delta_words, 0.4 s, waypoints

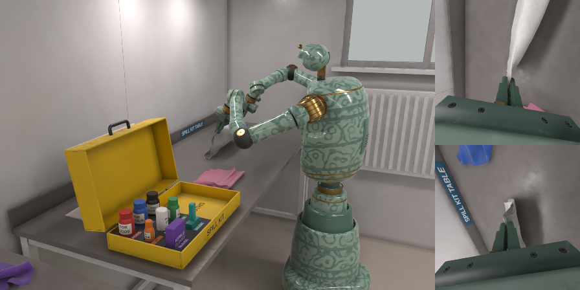R 131 506 2168, -43 88 20, 79 48 -39, 4. L -2 509 1894, -43 88 20, 80 47 -38, 3. Base. Camera 667, 0 30 96, 100 1 0

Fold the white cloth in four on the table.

R right 31 down 29 near 15 tipaway 0 open 2 L right 31 down 29 near 15 tipaway 0 open 2 B500500500
